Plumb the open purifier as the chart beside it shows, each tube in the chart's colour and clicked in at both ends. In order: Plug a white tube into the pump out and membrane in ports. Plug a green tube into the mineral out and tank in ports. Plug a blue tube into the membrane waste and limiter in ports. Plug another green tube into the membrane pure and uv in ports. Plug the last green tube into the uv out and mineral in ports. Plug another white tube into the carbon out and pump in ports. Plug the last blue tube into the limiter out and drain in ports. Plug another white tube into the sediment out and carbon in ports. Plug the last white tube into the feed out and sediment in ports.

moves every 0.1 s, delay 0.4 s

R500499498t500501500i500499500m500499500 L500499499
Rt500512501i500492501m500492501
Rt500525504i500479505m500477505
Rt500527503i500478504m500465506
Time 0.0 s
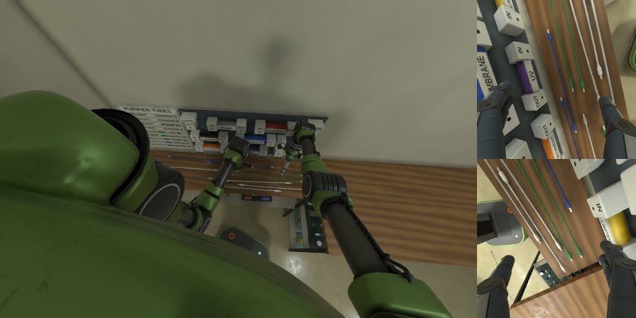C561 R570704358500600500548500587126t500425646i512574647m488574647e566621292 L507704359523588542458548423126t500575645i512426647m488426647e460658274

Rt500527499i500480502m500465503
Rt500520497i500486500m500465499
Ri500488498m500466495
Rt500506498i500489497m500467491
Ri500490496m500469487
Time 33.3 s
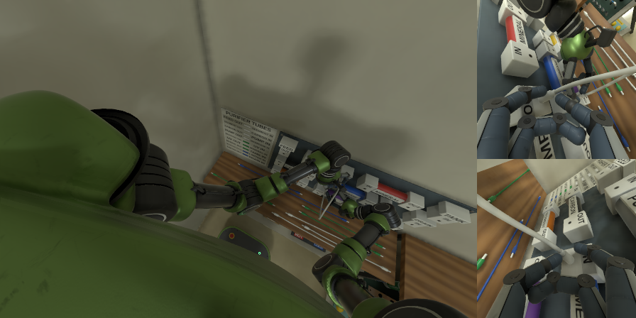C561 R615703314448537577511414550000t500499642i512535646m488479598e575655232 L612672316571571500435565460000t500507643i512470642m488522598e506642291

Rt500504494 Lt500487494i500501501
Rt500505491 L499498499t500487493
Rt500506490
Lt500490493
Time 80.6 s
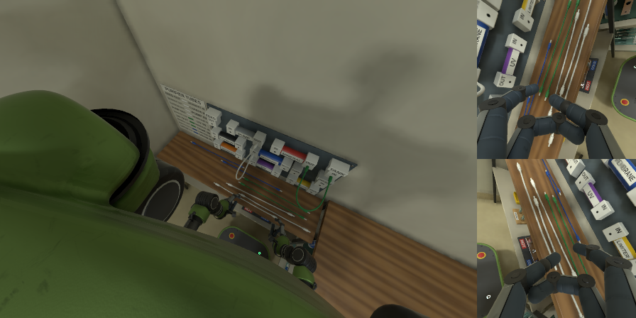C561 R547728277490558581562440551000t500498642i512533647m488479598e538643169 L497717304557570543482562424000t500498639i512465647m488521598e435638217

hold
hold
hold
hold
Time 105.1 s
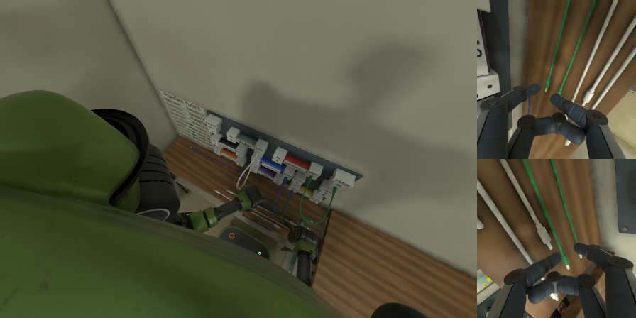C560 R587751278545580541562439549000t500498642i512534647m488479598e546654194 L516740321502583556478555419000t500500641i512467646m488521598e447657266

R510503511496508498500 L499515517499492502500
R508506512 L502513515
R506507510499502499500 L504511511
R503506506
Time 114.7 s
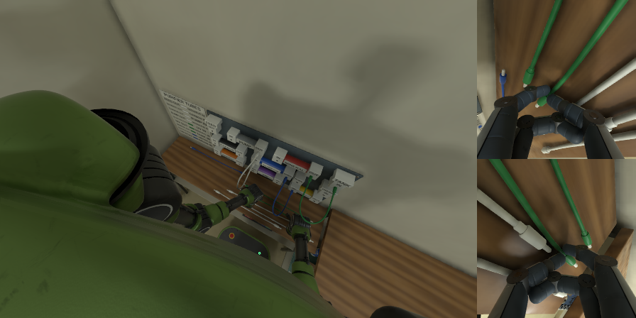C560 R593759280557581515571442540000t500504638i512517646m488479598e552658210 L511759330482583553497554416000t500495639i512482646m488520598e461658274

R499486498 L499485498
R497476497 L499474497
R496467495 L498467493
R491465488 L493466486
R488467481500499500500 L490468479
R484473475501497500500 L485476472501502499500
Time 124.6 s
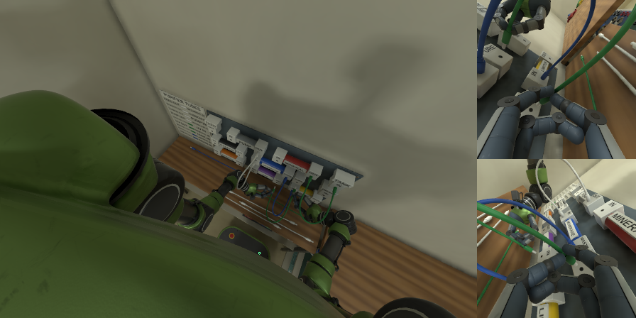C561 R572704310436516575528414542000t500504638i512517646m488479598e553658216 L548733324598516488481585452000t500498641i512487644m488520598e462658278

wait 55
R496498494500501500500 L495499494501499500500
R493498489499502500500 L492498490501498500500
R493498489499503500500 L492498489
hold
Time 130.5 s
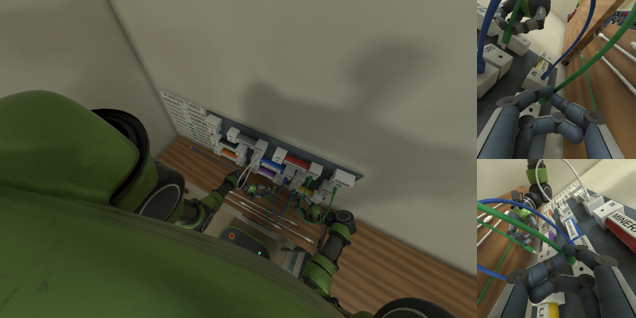C561 R572704310436516575528414542000t500504638i512517646m488479598e553658216 L548733324598516488481585452000t500498641i512487644m488520599e462658278

hold
R499499499
hold
hold
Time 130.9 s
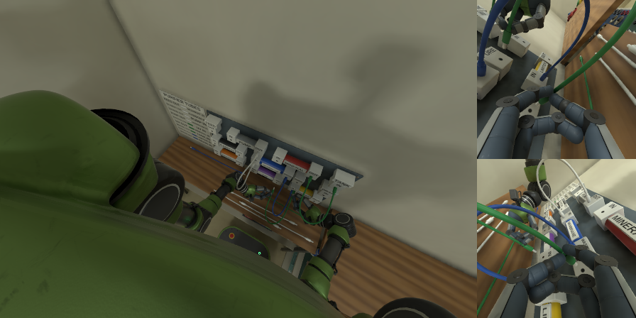C560 R570703308438517577529414542000t500504638i512517646m488479598e550658214 L546732321598516490481586452000t500498641i512487644m488520599e460658274

hold
hold
hold
hold
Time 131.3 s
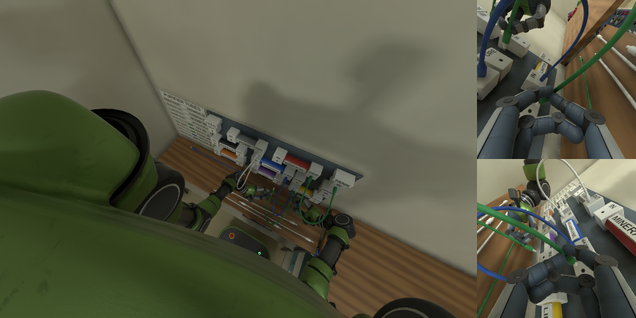C561 R570703308438517577529414542000t500504638i512517646m488479598e550658213 L546732321598516490481586452000t500498641i512487644m488520599e460658274

hold
hold
hold
hold
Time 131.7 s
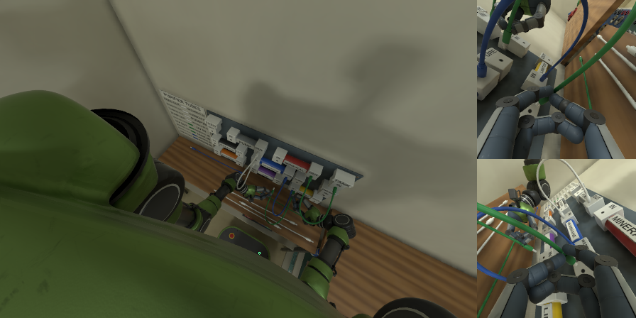C561 R570703308438517577529414542000t500504638i512517646m488479598e550658213 L546732321598516490481586452000t500498641i512487644m488520599e460658274

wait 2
R502499504 L502499505498501501500
R504499508499500501500 L505498510495502502500
R506499513 L508497516493503503500
R507499515 L509497517492504504500
R508499515 L509497517494503504500
R508499514 L508497516496502503500
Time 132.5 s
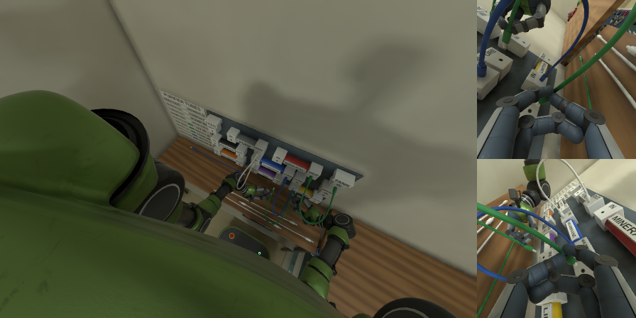C560 R571703309438517577529414542000t500504638i512517646m488479598e551658214 L546732323598516489480585451000t500498641i512487644m488520599e461658276

R507499512 L507498513
R506499511 L506498511
hold
L502499504
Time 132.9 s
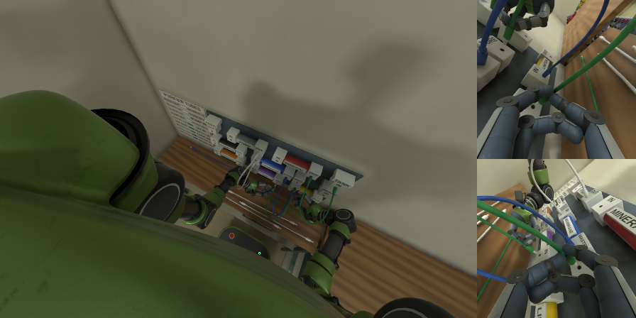C561 R573703313438517577530415543000t500504638i512517646m488479598e554658217 L549731328597519485476580445000t500498641i512487644m488520599e465657284

hold
L500499501500500500500
hold
hold
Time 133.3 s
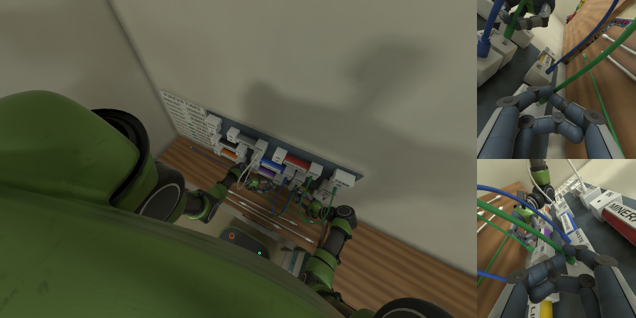C561 R575703316438517577530415543000t500504638i512517646m488479598e557658220 L551731331597520484475580445000t500498641i512487644m488520599e467656287

hold
hold
hold
hold
hold
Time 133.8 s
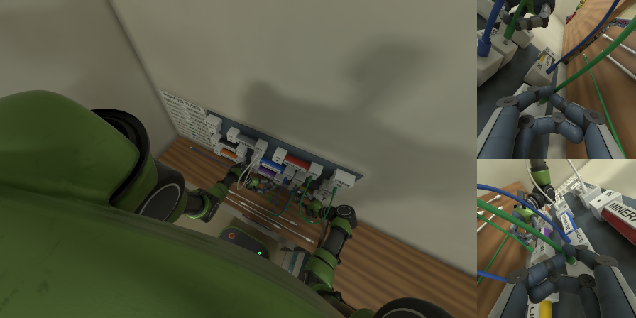C561 R575703316438517577530415543000t500504638i512517646m488479598e557658220 L551731331597520484475579445000t500498641i512487644m488520599e467656288

hold
hold
hold
hold
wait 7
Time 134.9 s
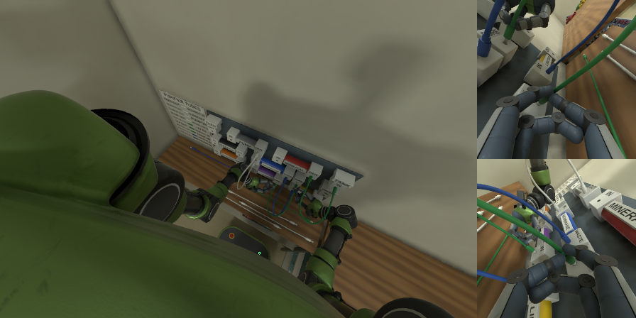C561 R575703316438517577530415543000t500504638i512517646m488479598e557658220 L551731331597520484475579445000t500498641i512487644m488520599e467656288

R501499502 L501499503
R503499505 L502499506
R505499508 L503498510
R507499511 L505498513
R508499513 L507498515
R509499516 L508499517
R510499517t500503498 L510499520
R511499519t500506496 L510499521
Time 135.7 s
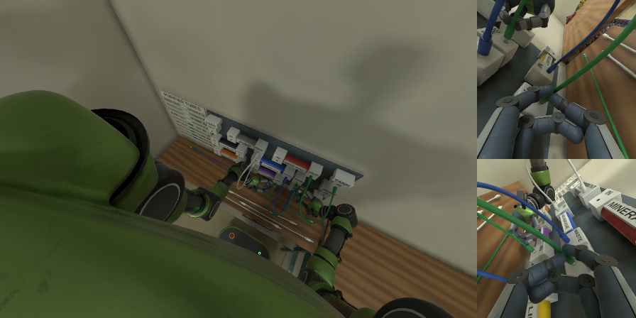C560 R576703318438517577530415543000t500504638i512517646m488479598e559658222 L551731333597520483474579445000t500498641i512487644m488520599e469656291

Rt500510493 L509499519
R509501515t500518489
Rt500524485 L508499518
Rt500529481
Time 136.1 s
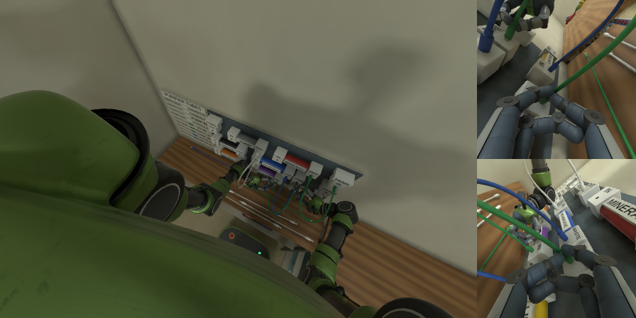C560 R578703322437517576530415543000t500500640i512512645m488479598e562658227 L553731336596519482474580445000t500498642i512488644m488520599e472655297

hold
R507501513
hold
R505500508 L505498513
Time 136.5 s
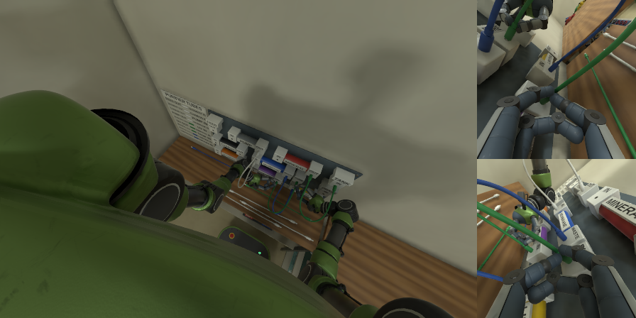C560 R579703324437517576529415543000t500501640i512513645m488479598e564658229 L554731337596519481473580446000t500499642i512488644m488520599e473654299

R499500498 L500498504
R495500491 L497498498
R495500491 L496498497
R496499493 L497498498
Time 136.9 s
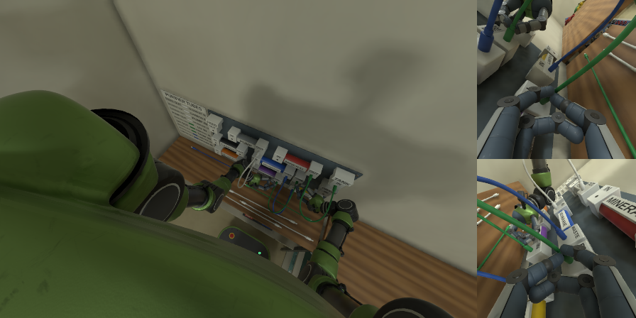C560 R579703323437517576529415543000t500502640i512514645m488479598e563658229 L554731337596519481473580446000t500499642i512488644m488520599e473654299

R499498497 L498498500
R500498500 L499498501
hold
hold
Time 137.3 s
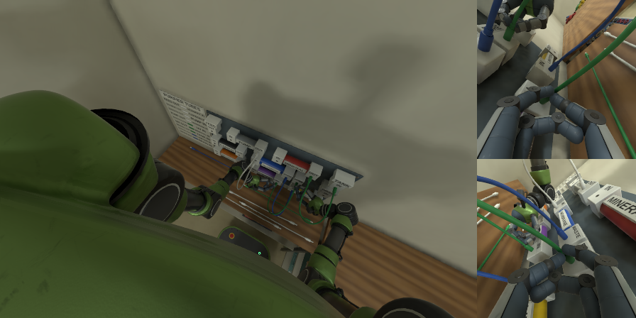C561 R576703318438517577530415543000t500505640i512517646m488480599e558658221 L551731332597520483474580445000t500498642i512488644m488520599e468656289

hold
Li500521489
Li500520490
hold
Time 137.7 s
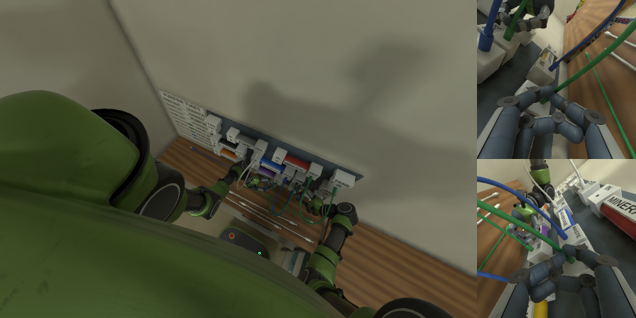C561 R576703319438517577530415543000t500505640i512517646m488480599e559658222 L552731333597520484475580445000t500498642i512488644m488520599e468656290

Rt500494501i500510500
Rt500491502i500519499 Li500519491
Rt500489502i500518498
Rt500490502i500521498
Rt500501500i500507500
Rt500506499i500500502
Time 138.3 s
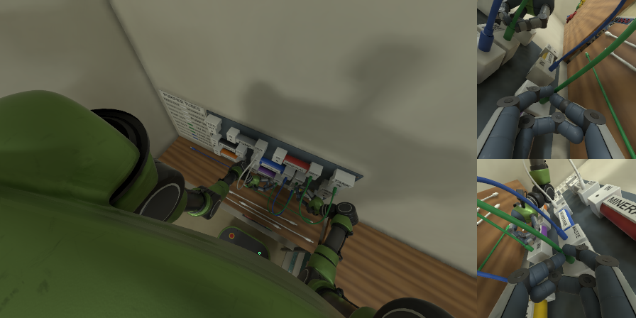C561 R576703319438517577530415543000t500501640i512522645m488479598e559658222 L552731333597520484475580445000t500498642i512488644m488520599e468656290

Ri500495503
Rt500504499i500495502
hold
Rt500502500
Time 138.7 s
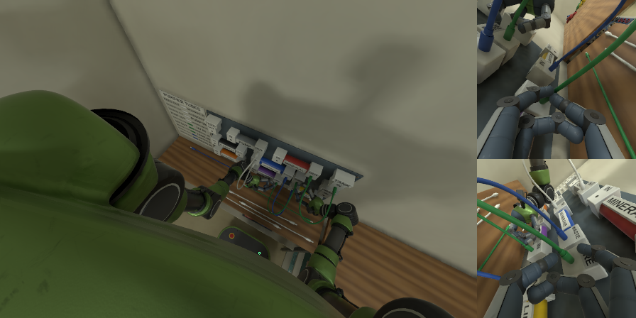C561 R576703319438517577530415543000t500498641i512537645m488478598e559658222 L552731333597520484475580445000t500498642i512488644m488520599e468656290

hold
hold
Rt500502499
Rt500503498
Rt500504497
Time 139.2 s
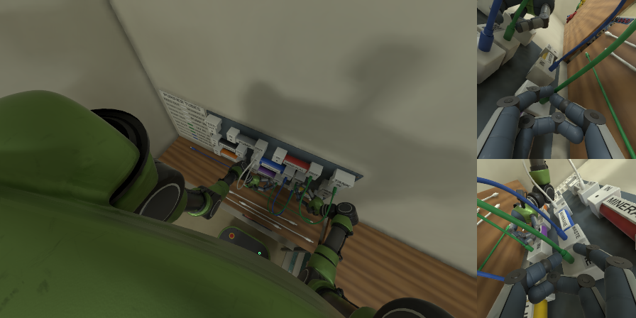C561 R576703319438517577530415543000t500502640i512533647m488479598e559658222 L552731333597520484475580445000t500498642i512488644m488520599e468656290

Rt500504497
hold
Rt500502500
Rt500501501
R499498499t500500502
Rt500499502
Rt500498502
Rt500499501
Rt500500499
Rt500501497 Lt500491494i500503498
Rt500502496 Lt500507501i500482500
Rt500503496 Lt500510501i500485498
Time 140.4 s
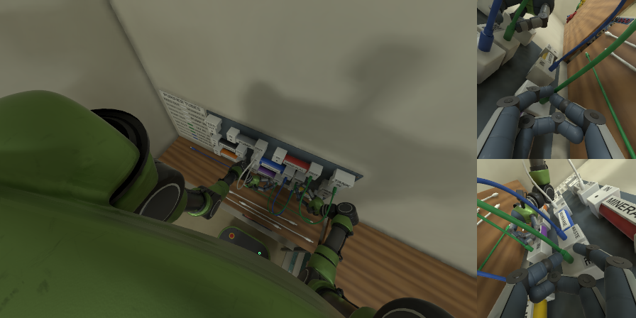C561 R576703319438517577530415543000t500500641i512533647m488479598e559658222 L552731333597520484475579445000t500498642i512487644m488520599e468656290

Rt500502498 Lt500513501i500485497
Rt500502501 L499500499t500508501i500481498
Rt500501503 Lt500498500i500489502
Rt500501504 Lt500493500i500494504
Rt500500504 Li500501504
Lt500495500
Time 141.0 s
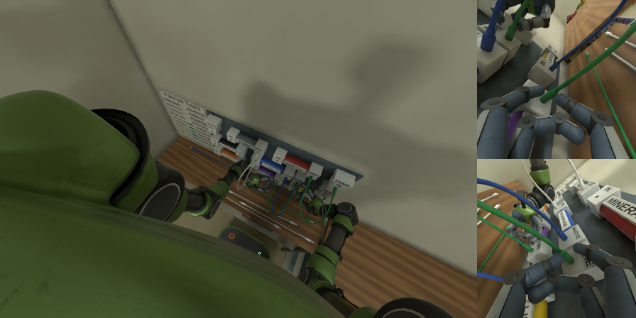C561 R576703319438517577530415543000t500501639i512533647m488479598e559658222 L552731334597520484475579445000t500510642i512467642m488522598e469656290

Rt500501500
Li500501501
Lt500498499
Rt500502499 Lt500498498
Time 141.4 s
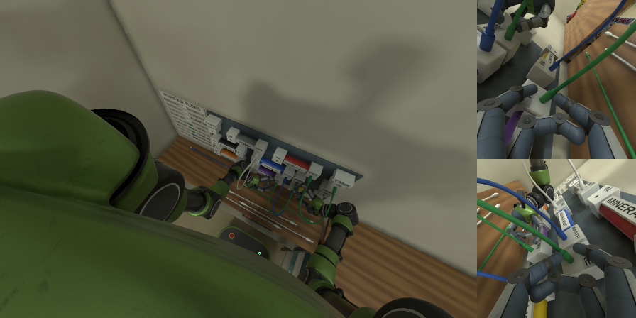C561 R576703319438517577530415543000t500500644i512533647m488480599e559658222 L552731334597520484475579445000t500503643i512465646m488521598e468656291

Lt500497497
hold
Lt500499500
Lt500501501
Lt500502503
L499498499t500502503
Lt500502503
Lt500501501
L499499499t500499499
Lt500498498
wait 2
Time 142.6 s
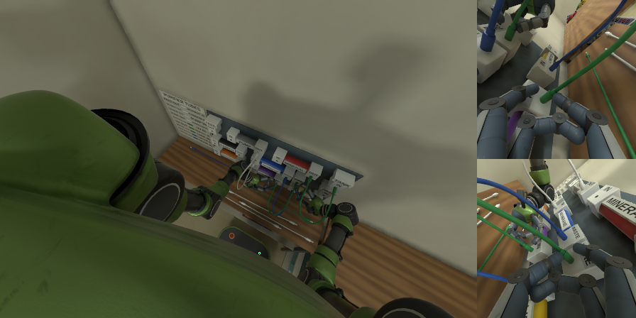C561 R576703319438517577530415543000t500501643i512533647m488480599e559658222 L551731333597520484475579445000t500504644i512465647m488521598e468656290

R501498493 L492498498t500499499
R503496486 L485497496
R503496476499501500500 L476497490500499500500t500499499
R501498469499502500500 L471497484500498501500
R498504466497505499500 L469501477500495503500
R497512468495508498500 L469504474500492505500
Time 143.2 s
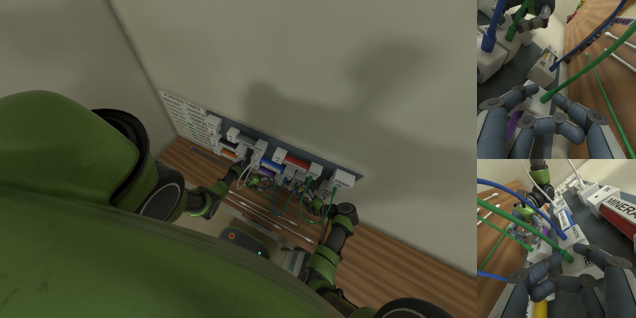C561 R577702317438517577530415543000t500501643i512533647m488480599e558658221 L549730333597520484475579445000t500502642i512465647m488521598e467656289

R499523475491512496500 L470509475500487507500
R504531482489516496500 L471512479501484510500
R507538488487519495500 L471514483501480511500
R510541492486521495500 L472515486501479513500
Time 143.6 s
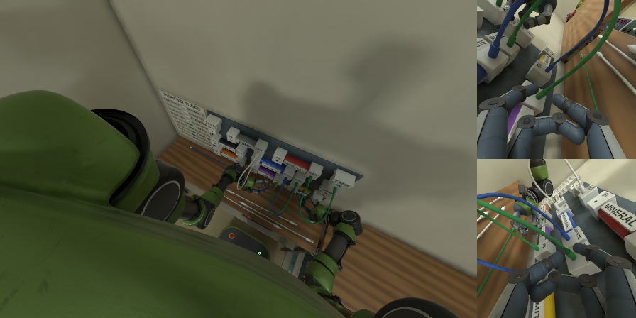C561 R577703308442520579531416544000t500501643i512533647m488480599e552658216 L541731328597522488475579444000t500501642i512465647m488521598e461658278

R510542493485522494500 L472515486501478513500
R511541492485522494500 L473514486501478514500
R511541490485523493500 L475513487501478514500
R511540489485523493500 L477513488501478514500
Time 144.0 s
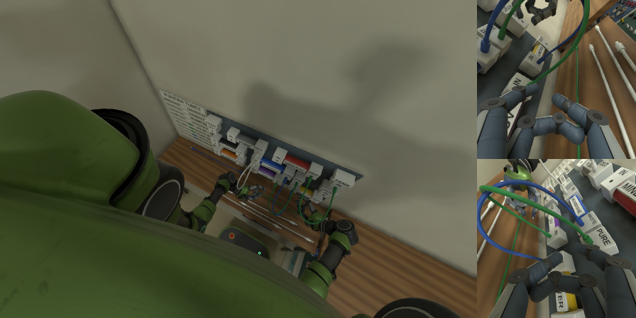C560 R580714304458532585536420548000t500501643i512533647m488480599e547657211 L532735323594533506477576440000t500501642i512465647m488521598e455658263

R510538487485523494500 L480512490501478515500
R510536486486522494500 L483512491501478515500
R510533485486522494500 L486511493501479516500
R510531484486522493500 L488511495500480516500
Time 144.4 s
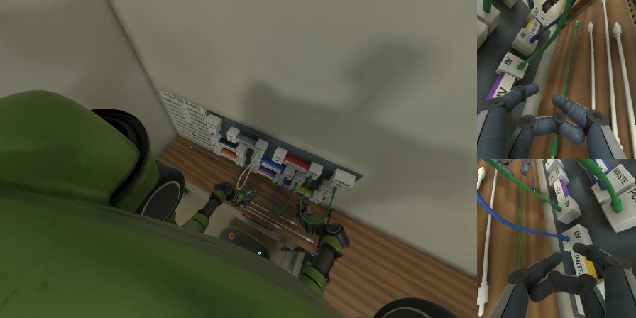C560 R584728302481548586543426551000t500501643i512533647m488480599e544657208 L524740319584547528480574435000t500501642i512465647m488521598e448655251

R511528484485522493500 L491510497500480515500
R510526483485522493500 L492510498500480515500
R510522483485522493500 L494509499501479515500
R510520483485522493500 L496508501501479516500
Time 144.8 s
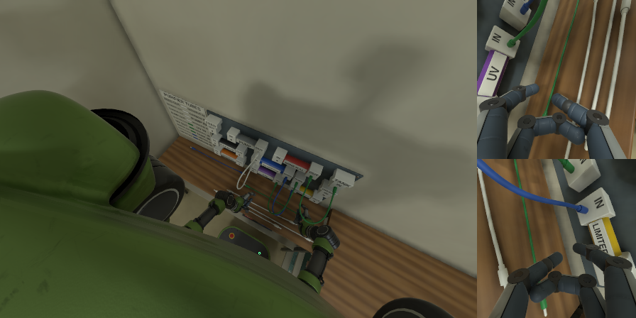C560 R588739298505562579550431551000t500501643i512533647m488480599e542656204 L519744318567559545483571432000t500501642i512465647m488521598e439653248

R510516484484521494500 L497508503500478516500
R510513485484521494500 L499508506500478517500
R508508486484521494500 L499506512499478517500
R507505487483520494500 L500505517498479517500
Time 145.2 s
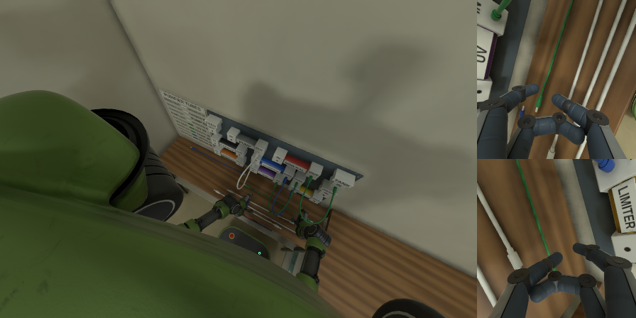C560 R592748291529573562558435549000t500501643i512533647m488480599e544656202 L516748317542569559487568428000t500501642i512465647m488521598e434653254

R506501489483520495500 L499503522496479516500
R506499491482519496500 L499501527495480515500
R507497496484518496500 L500500531494482513500
R508497503486515497500 L502499534495485511500
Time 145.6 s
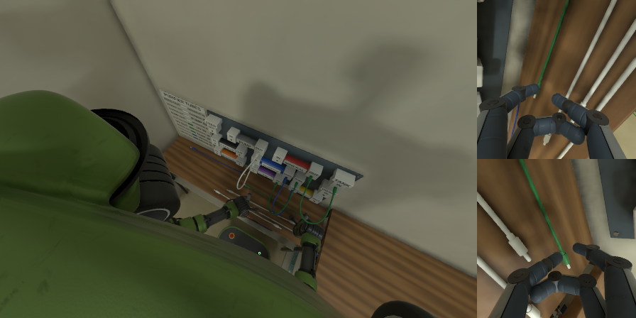C560 R594751287543579543564439547000t500501643i512533647m488480599e547656203 L516750320518575564491566426000t500501642i512465647m488521598e440656262

R509500509490511498500 L505501532496489508500
R510503513493508499500 L506503529497493506500
R508506512 L506506521
R506507510 L505507514
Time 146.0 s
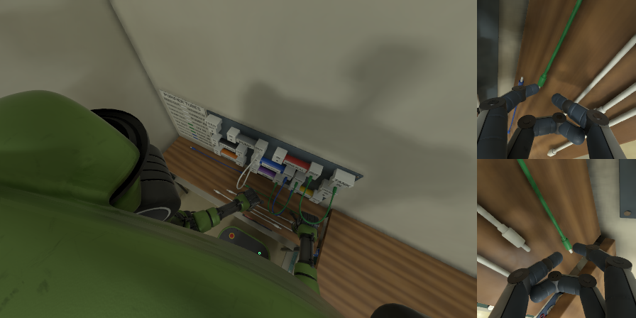C560 R597751285554583517571445544000t500501643i512533647m488480599e551658209 L515751331492579560497560420000t500501642i512465647m488521598e453658269

L503506507
R501503503
hold
hold
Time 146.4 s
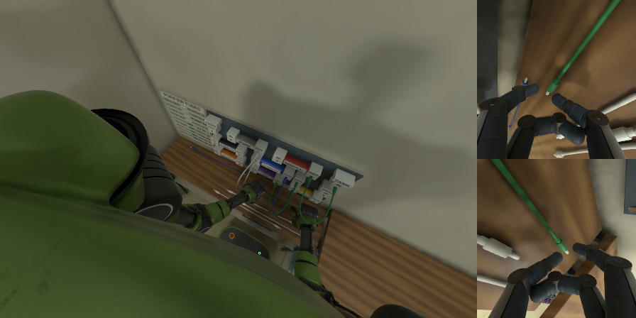C561 R599752288555583510573447543000t500501643i512533647m488480599e554658217 L517752337486580558499559419000t500501642i512465647m488521598e462658274

hold
hold
hold
L500500499
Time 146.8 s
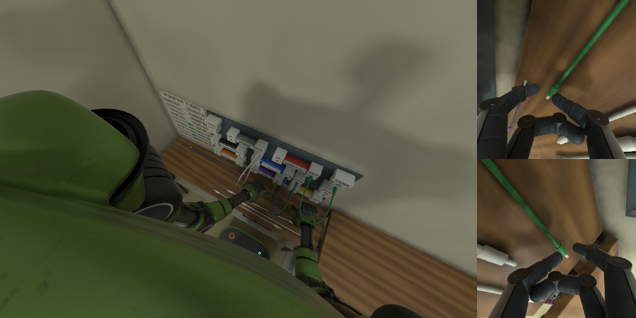C561 R600753289555583510573447543000t500501643i512533647m488480599e555658219 L517753338486580558499559419000t500501642i512465647m488521598e463658275

hold
hold
L500500500
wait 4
Rt500501498
hold
